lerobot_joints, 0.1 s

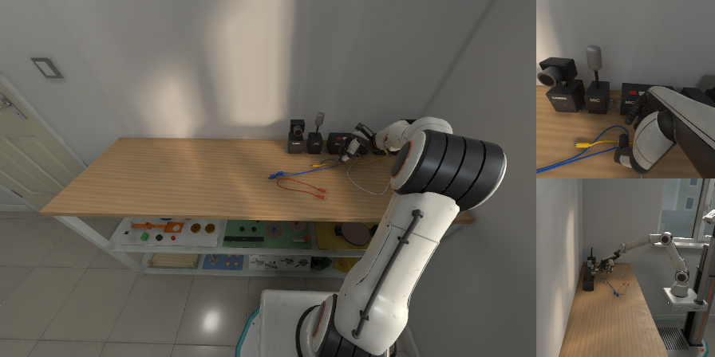R joints 27 26 91 39 45 -47, 737 -162 63, 13 46 -88, 96 -28 -1, 10, tips 24 44 155, 25 90 157, 9 61 105, -14 57 94, -30 55 85. Torso joints 365. Base. Camera 23 158 614, 71 2 -71, 3 -100 0
{"j1.pos": 27.1, "j2.pos": 25.8, "j3.pos": 91.3, "j4.pos": 39.4, "j5.pos": 45.1, "j6.pos": -47.2, "grip.pos": 8, "thumb_x.pos": 24.1, "thumb_y.pos": 43.8, "thumb_z.pos": 154.6, "index_x.pos": 24.9, "index_y.pos": 89.6, "index_z.pos": 156.6, "middle_x.pos": 9.0, "middle_y.pos": 61.4, "middle_z.pos": 105.4, "ring_x.pos": -14.2, "ring_y.pos": 57.3, "ring_z.pos": 93.6, "little_x.pos": -30.1, "little_y.pos": 55.2, "little_z.pos": 84.6, "t1.pos": 364.8, "forward.pos": 0.0, "left.pos": 0.0, "turn_left.pos": 0.0}

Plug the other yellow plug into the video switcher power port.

{"j1.pos": 25.5, "j2.pos": 29.4, "j3.pos": 87.8, "j4.pos": 38.7, "j5.pos": 56.4, "j6.pos": -59.6, "grip.pos": 7, "thumb_x.pos": 24.2, "thumb_y.pos": 43.8, "thumb_z.pos": 154.6, "index_x.pos": 24.8, "index_y.pos": 88.9, "index_z.pos": 156.1, "middle_x.pos": 9.0, "middle_y.pos": 61.5, "middle_z.pos": 105.3, "ring_x.pos": -14.3, "ring_y.pos": 57.3, "ring_z.pos": 93.7, "little_x.pos": -30.0, "little_y.pos": 55.9, "little_z.pos": 83.8, "t1.pos": 364.8, "forward.pos": 0.0, "left.pos": 0.1, "turn_left.pos": 0.0}
